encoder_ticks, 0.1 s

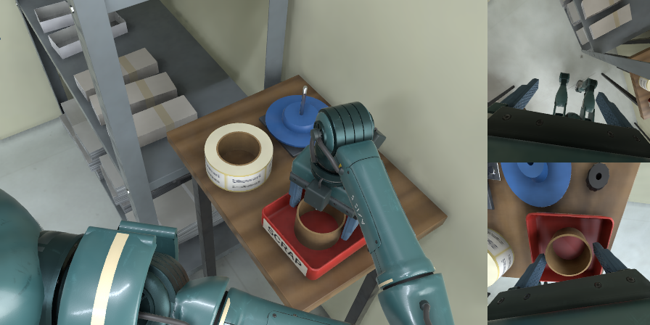R joints 126 100 -113 124 -88 103 -125, 297 -431 49, 0 0 -100, -49 -87 0, 89. L joints 143 35 -111 97 -47 97 -123, 388 152 268, 0 0 -100, 0 -100 0, 110. Torso joints 242. Base. Camera -138 -362 712, 62 9 -78, 15 -99 1
3476,3190,759,3460,1043,3220,622,89,3677,2448,784,3157,1513,3155,648,110,242,0,0,2048

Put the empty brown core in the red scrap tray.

3477,3190,759,3461,1043,3221,623,94,3678,2448,784,3157,1513,3155,648,110,242,0,0,2048
